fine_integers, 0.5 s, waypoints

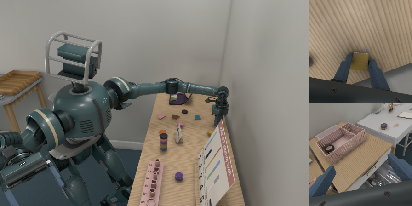R 376 -398 273, 88 -7 -46, -8 -100 0, 110. L 477 624 17, 0 0 -100, 12 99 0, 36. Base. Camera 908 -534 831, -55 67 -50, 78 63 -1
37639,-39825,27287,26506,-1155,16063,11000,47742,62405,1734,-1891,-31355,-27,3601,0,0,0

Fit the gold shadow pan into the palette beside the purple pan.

37638,-39827,27288,26507,-1155,16063,11000,46830,63163,8395,-1449,-31379,-30,3307,-2,-2,0
